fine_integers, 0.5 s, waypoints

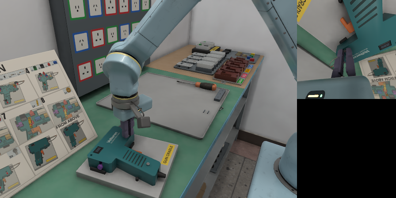R 502 188 65, 0 0 -100, 22 97 0, 7. Base. Camera 199 555 414, 48 -75 -46, -84 -55 1
50233,18849,6520,3549,31198,-19,665,0,0,0

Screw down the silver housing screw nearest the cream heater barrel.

50512,18557,6415,19692,24471,-28,0,0,-13,-1
